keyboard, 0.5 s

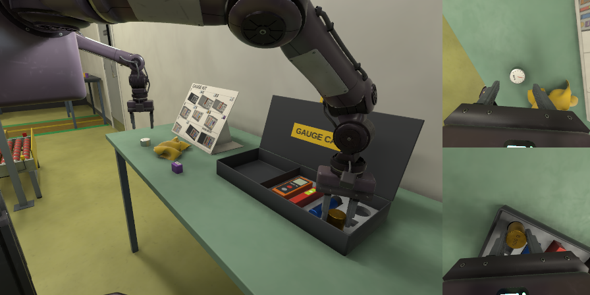R 274 357 470, 0 100 0, -93 0 37, 39. L -368 312 1095, -1 100 0, 99 1 16, 71. Base. Camera 1229, 0 36 93, 100 -1 0

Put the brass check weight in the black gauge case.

R> f13 x39
